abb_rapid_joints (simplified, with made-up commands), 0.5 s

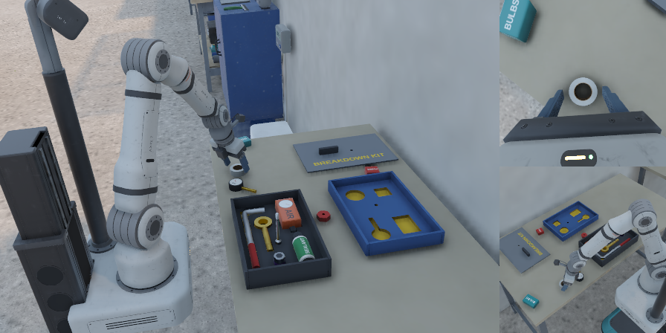R joints -55 17 123 -12 21 22, 355 397 32, 25 23 -94, 68 -73 0, 75. Torso joints 379. Base. Camera 255 -990 813, 9 86 -49, 99 -14 -7
MoveAbsJ [-55.2,16.9,123.0,-11.5,21.0,22.4], v10, fine, tool0;
g_MoveTo 74.7;
Set_torso [378.6];
Set_base [0.0,0.0,0.0];

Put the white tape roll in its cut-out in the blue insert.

MoveAbsJ [-55.1,17.9,122.9,-12.0,20.0,22.8], v20, fine, tool0;
g_MoveTo 51.5;
